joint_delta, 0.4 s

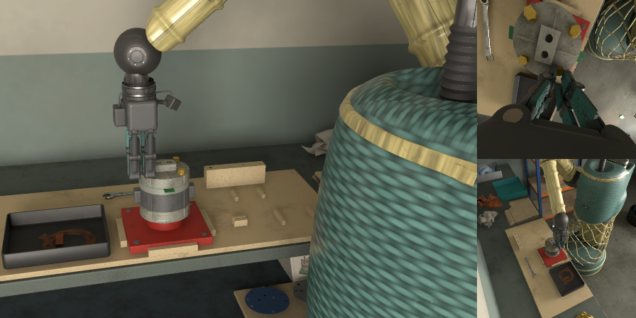R joints 144 5 38 109 148 48 169, 636 56 177, -1 1 -100, -90 44 1, 12. Torso joints 552. Base. Camera -247 658 642, 66 -65 -38, -69 -72 3

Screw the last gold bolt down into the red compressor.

R501497500500497499502495 B500500500
